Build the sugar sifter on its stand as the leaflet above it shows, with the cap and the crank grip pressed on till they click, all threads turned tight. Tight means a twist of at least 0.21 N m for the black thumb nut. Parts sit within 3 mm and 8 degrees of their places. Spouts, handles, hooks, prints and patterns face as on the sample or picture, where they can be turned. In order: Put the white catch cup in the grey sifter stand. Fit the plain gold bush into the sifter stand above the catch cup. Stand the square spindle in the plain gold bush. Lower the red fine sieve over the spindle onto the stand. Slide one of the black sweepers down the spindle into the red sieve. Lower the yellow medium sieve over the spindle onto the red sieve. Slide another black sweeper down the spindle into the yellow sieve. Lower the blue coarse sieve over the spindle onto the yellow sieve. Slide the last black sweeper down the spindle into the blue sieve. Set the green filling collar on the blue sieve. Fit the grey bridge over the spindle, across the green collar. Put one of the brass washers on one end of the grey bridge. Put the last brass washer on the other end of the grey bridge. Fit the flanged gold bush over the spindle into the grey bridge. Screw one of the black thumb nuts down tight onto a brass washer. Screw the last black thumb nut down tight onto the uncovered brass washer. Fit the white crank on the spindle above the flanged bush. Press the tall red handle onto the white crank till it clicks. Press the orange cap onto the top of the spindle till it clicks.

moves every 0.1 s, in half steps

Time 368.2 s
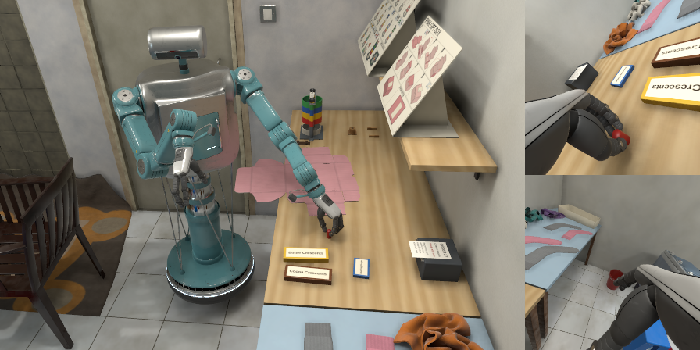C532 R441677514528595488465498406096t515483620i521610623m504611622e394685570 L548740538503600498420503559012t515469624i524443625m506442625e511690626

Li499505498m500505497
Li499506498m499506498
hold
hold
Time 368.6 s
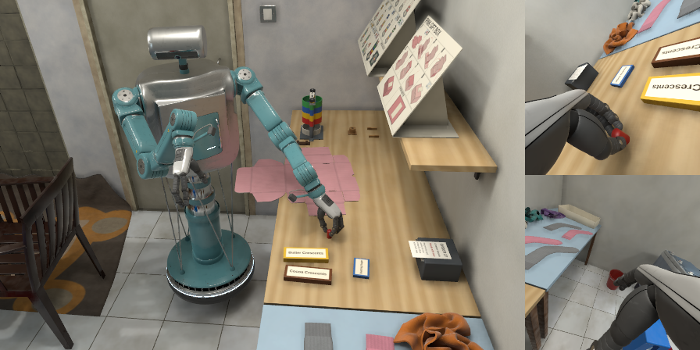C532 R441677514528595488465498406096t515483620i521610623m504611622e394685570 L548740538503600498420503559010t516467624i524443625m506442625e511690626

L500484502
L502470508
L509460530500498500500
L515460557500496500500
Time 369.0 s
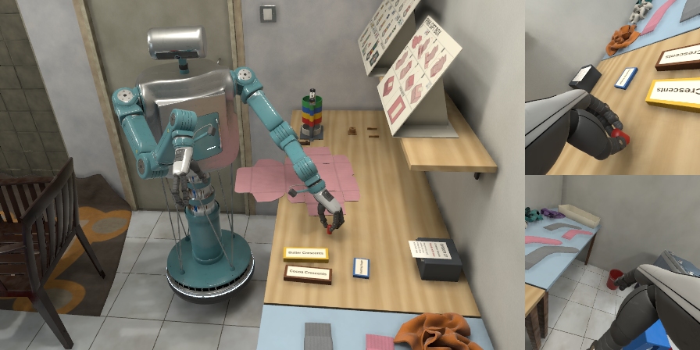C532 R440677514528595488465498406096t515483620i521610623m504611622e394685570 L549735541503600498419504559010t516467624i524443625m506442625e513691629

L524470585502494500500e549528578
L529482603502492500500e552528594
L531490614500492502500
L531492616500492502500
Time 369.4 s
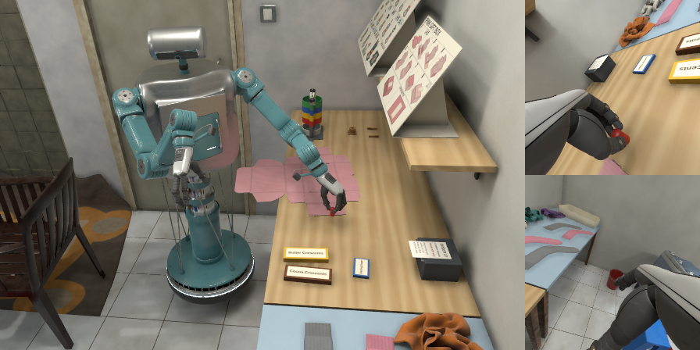C532 R441677514528595488465498406096t515483620i521610623m504611622e394685570 L554730561503600497417504555010t516467624i524443625m506442625e523697647

L531492616502492500500
L533492616502492500500
L533492616502492502500
L533492616502492502500
